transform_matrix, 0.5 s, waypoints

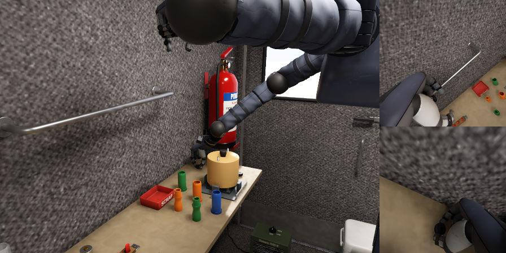R 645 -125 778, 0 0 -100, 99 -14 0, 11, tips 16 29 124, 16 65 126, 7 45 63, -10 43 56, -22 42 51. L 427 281 1314, 0 0 -100, -100 0 0, 29, tips 15 -17 125, 15 -77 126, 6 -44 74, -10 -40 66, -21 -39 60. Base. Camera -20 852 1305, 57 -78 -27, -81 -58 -2
right matrix: 0.143 0.990 0.003 0.645 0.990 -0.143 0.001 -0.125 0.002 0.003 -1.000 0.778; gripper: 0.011; thumb: 0.016 0.029 0.124; index: 0.016 0.065 0.126; middle: 0.007 0.045 0.063; ring: -0.010 0.043 0.056; little: -0.022 0.042 0.051
left matrix: 0.000 -1.000 -0.001 0.427 -1.000 0.000 -0.001 0.281 0.001 0.001 -1.000 1.314; gripper: 0.029; thumb: 0.015 -0.017 0.125; index: 0.015 -0.077 0.126; middle: 0.006 -0.044 0.074; ring: -0.010 -0.040 0.066; little: -0.021 -0.039 0.060
base: 0.000 0.000 0.000

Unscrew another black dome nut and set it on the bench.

right matrix: 0.143 0.990 0.004 0.646 0.990 -0.143 0.001 -0.125 0.002 0.004 -1.000 0.776; gripper: 0.017; thumb: 0.017 0.024 0.124; index: 0.016 0.070 0.126; middle: 0.007 0.044 0.063; ring: -0.010 0.044 0.055; little: -0.021 0.042 0.051
left matrix: 0.000 -1.000 -0.002 0.427 -1.000 0.000 -0.001 0.281 0.001 0.002 -1.000 1.314; thumb: 0.015 -0.016 0.125; index: 0.015 -0.077 0.125; little: -0.022 -0.039 0.059
base: 0.000 0.000 0.001
